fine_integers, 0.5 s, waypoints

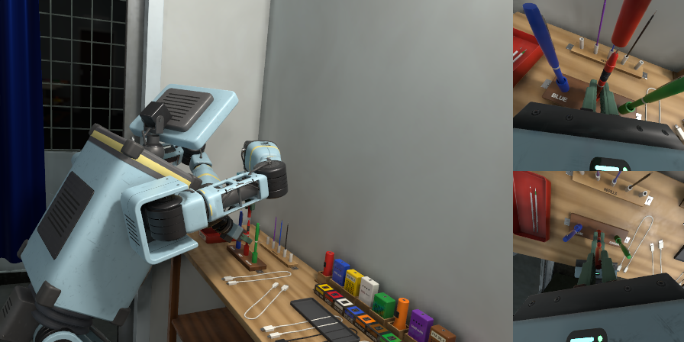R 526 35 209, 1 0 -100, 37 -93 0, 12. L 527 34 77, 83 4 -56, 5 -100 -1, 9. Base. Camera -399 -1254 678, 58 79 -21, 82 -57 9
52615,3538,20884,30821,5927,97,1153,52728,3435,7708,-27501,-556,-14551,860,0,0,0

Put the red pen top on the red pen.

52669,3491,20118,30823,6055,101,0,52770,3466,7606,-27505,-543,-14512,0,1,7,2
